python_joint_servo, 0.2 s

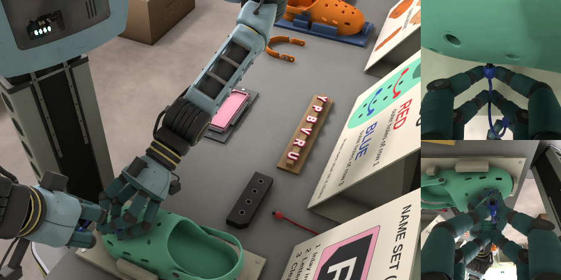R joints 97 58 -100 95 -53 77 10, 455 -180 196, -21 53 -82, -93 -37 0, 6, tips 19 -8 129, 19 14 131, -19 4 130, -19 -5 130. L joints 81 24 -111 99 -84 8 63, 433 -136 108, 11 -86 -50, 99 7 11, 6, tips 18 10 129, 19 -12 130, -19 -7 131, -19 3 131. Torso joints 703. Base. Camera 853 -295 718, -53 48 -69, 67 74 0
right.servo_j([1.685, 1.015, -1.752, 1.665, -0.926, 1.345, 0.170])
right.gripper.move(0.006)
right.move_thumb(0.019, -0.008, 0.129)
right.move_index(0.019, 0.014, 0.131)
right.move_middle(-0.019, 0.004, 0.130)
right.move_ring(-0.019, -0.005, 0.130)
left.servo_j([1.417, 0.418, -1.930, 1.732, -1.473, 0.148, 1.098])
left.gripper.move(0.006)
left.move_thumb(0.018, 0.010, 0.129)
left.move_index(0.019, -0.012, 0.130)
left.move_middle(-0.019, -0.007, 0.131)
left.move_ring(-0.019, 0.003, 0.131)
torso.move(0.703)
base.move(0.000, 0.000, 0.000)

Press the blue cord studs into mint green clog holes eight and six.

right.servo_j([1.685, 1.014, -1.752, 1.663, -0.925, 1.346, 0.170])
right.gripper.move(0.000)
right.move_thumb(0.019, 0.011, 0.119)
right.move_index(0.019, -0.023, 0.107)
right.move_middle(-0.019, -0.027, 0.107)
right.move_ring(-0.019, 0.025, 0.108)
left.servo_j([1.400, 0.423, -1.918, 1.726, -1.459, 0.156, 1.069])
left.gripper.move(0.000)
left.move_thumb(0.019, -0.010, 0.118)
left.move_index(0.019, 0.020, 0.110)
left.move_middle(-0.019, 0.027, 0.107)
left.move_ring(-0.019, -0.031, 0.105)
